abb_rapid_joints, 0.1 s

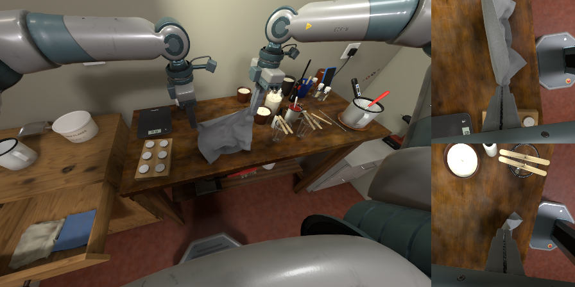R joints 123 52 -115 114 -67 80 -33, 526 -269 330, -3 9 -100, -100 0 3, 2. L joints 107 14 -95 103 106 -82 -3, 526 -39 318, -1 -7 -100, -100 0 1, 1. Torso joints 710. Base. Head -14 50. Camera 130 -21 677, 62 -16 -77, -25 -97 0
T_ROB_R: MoveAbsJ [122.8,51.7,-115.0,114.4,-67.3,79.9,-33.4], vmax, fine, tool0;
T_ROB_R: g_MoveTo 1.9;
T_ROB_L: MoveAbsJ [106.9,14.4,-94.6,103.1,106.2,-82.1,-2.5], vmax, fine, tool0;
T_ROB_L: g_MoveTo 1.3;
Set_torso [709.8];
Set_base [0.0,0.0,0.0];
Set_head [-14.4,50.3];

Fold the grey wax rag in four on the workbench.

T_ROB_R: MoveAbsJ [118.3,47.2,-115.7,106.6,-67.3,80.8,-37.7], vmax, fine, tool0;
T_ROB_R: g_MoveTo 0.4;
T_ROB_L: MoveAbsJ [104.5,13.2,-96.3,97.7,103.9,-82.4,-6.8], vmax, fine, tool0;
T_ROB_L: g_MoveTo 0.0;
Set_base [0.0,-0.1,0.0];
Set_head [-14.4,50.2];
